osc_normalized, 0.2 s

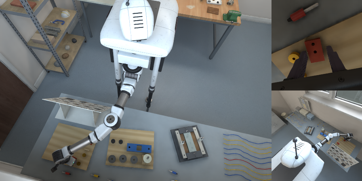R 853 -292 32, -1 0 -100, -22 -98 0, 44. Base. Camera 888 141 1284, -48 -8 -87, -22 98 3

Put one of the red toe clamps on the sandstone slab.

[-0.001, 0.000, -0.047, 0.006, -0.011, -0.014, 0.17, 0.000, 0.000, 0.000]
